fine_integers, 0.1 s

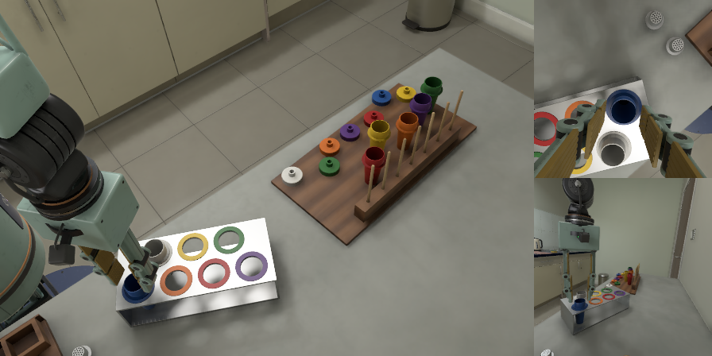R 222 -424 933, 0 0 -100, -50 87 0, 50. Base. Camera 174 -884 1633, 39 48 -79, 70 -71 -9
22207,-42424,93254,-8156,30330,-69,4972,0,0,0

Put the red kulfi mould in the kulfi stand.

25366,-43292,95054,-8685,30184,68,4974,-10,-1,0
